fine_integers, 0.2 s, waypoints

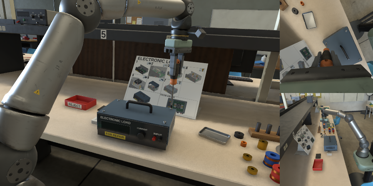R 522 -286 260, 0 0 -100, -88 47 0, 31. Base. Camera -194 -362 388, 91 28 -30, 31 -95 6
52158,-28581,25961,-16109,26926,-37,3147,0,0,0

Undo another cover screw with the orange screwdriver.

52408,-28765,25769,-26774,16404,-98,2174,50,-6,-1
